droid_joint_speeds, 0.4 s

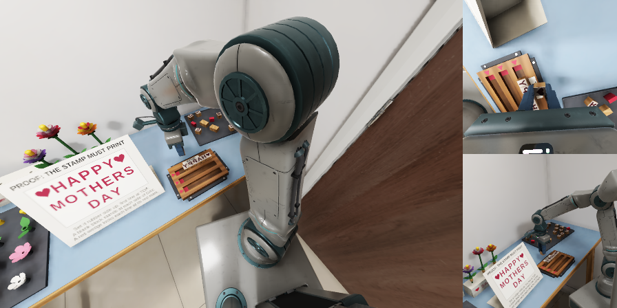R joints -32 7 -1 113 0 60 -62, 408 207 80, 0 0 -100, 100 5 0, 23. Torso joints 326. Camera -4 129 530, 59 -18 -79, -28 -96 0

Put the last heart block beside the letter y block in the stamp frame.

[-0.10, -0.12, 0.14, 0.24, -0.02, -0.13, -0.24, 1.00, 0.000]
